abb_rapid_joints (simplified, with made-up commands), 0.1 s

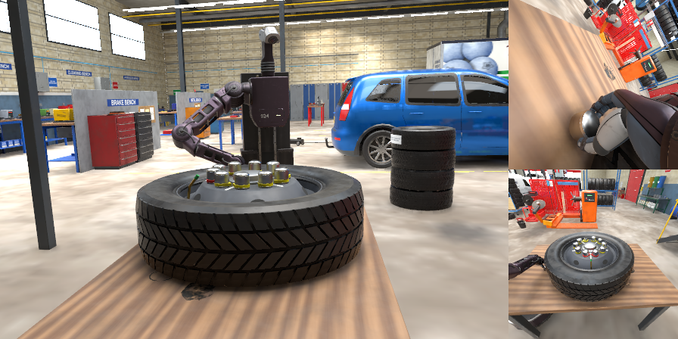R joints 35 53 -90 117 34 -30 -15, 302 -78 24, 22 -1 -97, 5 100 0, 37, tips 13 14 104, 20 65 105, 5 62 105, -9 34 53, -18 33 48. Torso joints 696. Base. Camera 1972 -243 463, -98 8 -17, 9 100 -3
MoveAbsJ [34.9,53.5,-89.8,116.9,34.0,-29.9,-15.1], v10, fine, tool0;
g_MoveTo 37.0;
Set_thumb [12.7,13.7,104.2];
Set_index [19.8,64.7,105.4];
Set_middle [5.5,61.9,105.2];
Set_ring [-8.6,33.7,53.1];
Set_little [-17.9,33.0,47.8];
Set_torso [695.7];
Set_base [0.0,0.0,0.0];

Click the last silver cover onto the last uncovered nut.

MoveAbsJ [35.2,53.9,-89.6,118.0,34.2,-30.7,-14.8], v50, fine, tool0;
g_MoveTo 21.7;
Set_thumb [13.6,25.3,102.3];
Set_index [19.4,57.1,104.4];
Set_middle [5.5,56.0,103.2];
Set_ring [-8.6,33.7,51.1];
Set_little [-16.9,33.0,46.0];
